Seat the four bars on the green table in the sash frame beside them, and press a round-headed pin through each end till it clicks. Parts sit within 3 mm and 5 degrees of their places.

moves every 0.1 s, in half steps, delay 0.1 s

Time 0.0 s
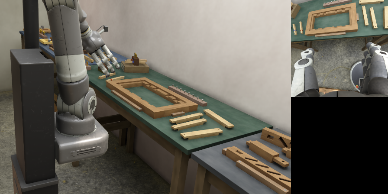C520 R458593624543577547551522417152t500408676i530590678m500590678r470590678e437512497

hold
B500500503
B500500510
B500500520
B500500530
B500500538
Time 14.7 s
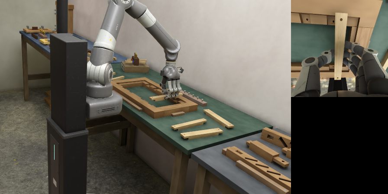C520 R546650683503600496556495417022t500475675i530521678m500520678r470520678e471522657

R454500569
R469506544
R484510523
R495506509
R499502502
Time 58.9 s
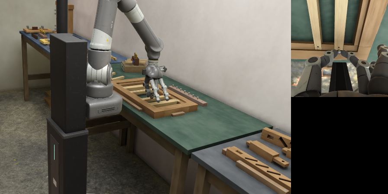C520 R521648670502600497555496417009t500483676i530615664m500515678r470616664e461511630

hold
hold
hold
hold
R500508500
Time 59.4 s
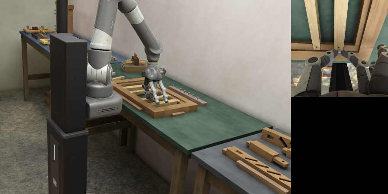C520 R521651670502600497556496417009t500483676i530615664m500515678r470616664e462512633

R498516499
R499516502
R500512503
R500506500
hold
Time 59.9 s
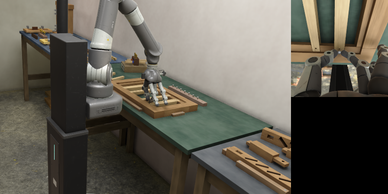C520 R521654670502600497556496417009t500483676i530615664m500515678r470616664e462513637

R500500500
hold
Rt500503499i500501500m500494498r500504497
R500504500t500508497i500499501m500487495r500502498
R500506500t500513495i500494504m500480491r500499500
R500508500t500516494i500494504m500477489r500496503
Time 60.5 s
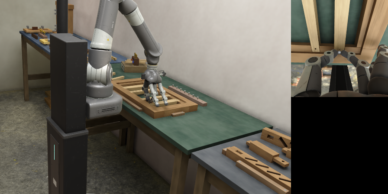C520 R521655670502600497556496417008t500483676i530616664m500514678r470617664e462513637

R500512500i500492505r500496503
R501512498i500492505r500498501
R500510500t500514494i500492505r500499501
R500506500i500492504
hold
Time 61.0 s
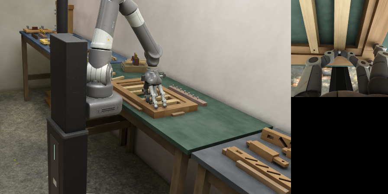C520 R521657670502600497556496417006t500484675i530604672m500513678r470607671e463514640

Ri500495502r500501499
Ri500495502
Rt500511496i500497501m500483493
Rt500504499i500501500m500494498r500503498
R501498498t500499500m500501500
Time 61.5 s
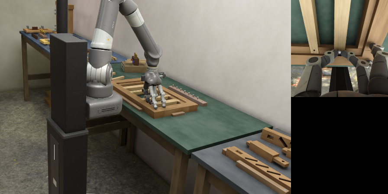C520 R521657670502600497556496417006t500484676i530597675m500513678r470603673e463514640

R503484497t500498500m500502500
R504472495498502499500t500497500m500503500
R510478488495502496500t500496500i500502499m500504500r500504497
R514492483494500495500i500513492r500512492
R510504488i500516490m500503500r500510493
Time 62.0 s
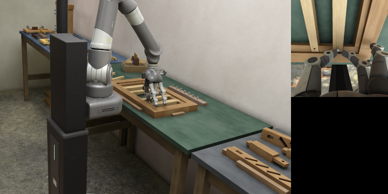C520 R522653668503600495555494417013t500481676i530599674m500517678r470604673e462512635

R504510495i500516489r500516488
R500514497i500514490
R498516499r500508494
R500522497i500505496r500505496
R503524497t500498501r500505496
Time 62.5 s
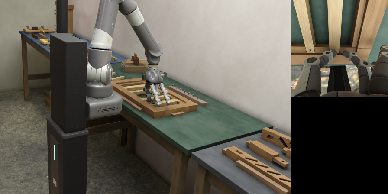C520 R523655667504600494555493417016t500480675i530622659m500520678r470618663e463513638

R501524498i500501499r500504496e500510531
R503526497
Rt500496502i500503497r500503497
R505524494t500495503r500505496
Rt500494504
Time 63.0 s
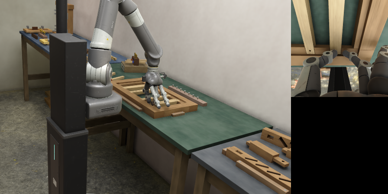C520 R523657667504600495555494417015t500481673i530622660m500520678r470619662e463514641

Ri500504497r500503497
R505520494t500494505
R505508494t500493505i500502498
R507494498t500493505
R524474512496498499500t500494504
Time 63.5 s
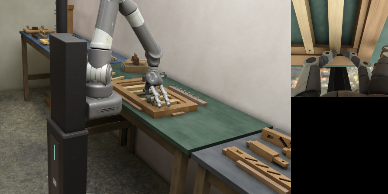C520 R523656667504600495555494417017t500479675i530624657m500520678r470623658e463514639

R544458528498492499500
R565470540498488499500t500502499r500501499
R582490551500488500500t500504497
R590500558500486503500
R591500556502484501500i500501499
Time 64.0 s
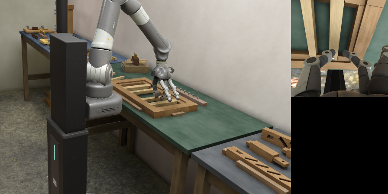C520 R537650675504600494561493421021t500476678i530624658m500520678r470624657e466517647

R591500553503486500500t500501499
R589500555503486500500
R588500556503484500500
R589500555504486501500
R591500553504486501500
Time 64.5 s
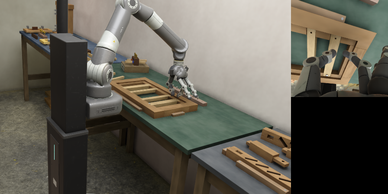C520 R562650691503600495572495431018t500478676i530625657m500520678r470624657e482529663

R591500553503486500500
R589498555503486500500
R589498555503486500500
R586500552503486500500
R577504548503488500500
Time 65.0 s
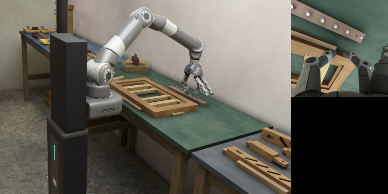C520 R587650706502600497581497442018t500478676i530625657m500520678r470624657e501546672

R550512530503492500500
R523520513
R507512503503498497500
hold
hold
